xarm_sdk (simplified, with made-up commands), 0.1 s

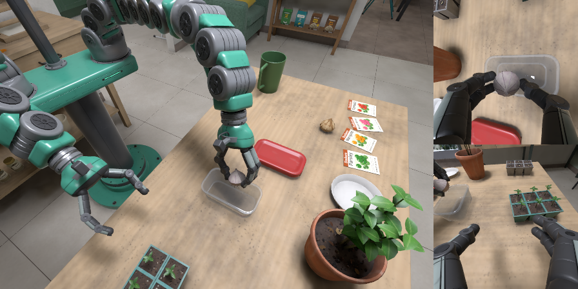R 783 -183 881, 82 14 -56, 17 -99 0, 90, tips 0 -54 145, 12 54 147, -12 53 147. L 923 54 864, 36 -30 -88, -93 -17 -32, 37, tips 0 30 146, 12 -24 147, -12 -24 147. Camera 1073 -193 1328, -43 49 -76, 76 65 -2
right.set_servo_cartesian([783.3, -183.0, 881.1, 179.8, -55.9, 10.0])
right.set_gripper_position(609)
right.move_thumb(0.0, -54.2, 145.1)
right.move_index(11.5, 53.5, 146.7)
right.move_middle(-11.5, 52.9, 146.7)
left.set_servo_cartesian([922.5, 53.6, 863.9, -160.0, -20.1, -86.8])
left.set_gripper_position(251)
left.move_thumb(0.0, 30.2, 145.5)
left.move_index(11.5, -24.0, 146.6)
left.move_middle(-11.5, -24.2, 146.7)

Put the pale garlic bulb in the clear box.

right.set_servo_cartesian([783.3, -182.7, 881.1, 179.8, -55.9, 10.0])
right.set_gripper_position(612)
right.move_thumb(0.0, -54.9, 145.0)
right.move_index(11.5, 54.1, 146.0)
right.move_middle(-11.5, 53.2, 145.9)
left.set_servo_cartesian([923.3, 53.0, 859.3, -159.9, -19.8, -86.9])
left.set_gripper_position(152)
left.move_thumb(0.0, 20.4, 143.5)
left.move_index(11.5, -16.6, 144.9)
left.move_middle(-11.5, -17.7, 145.2)
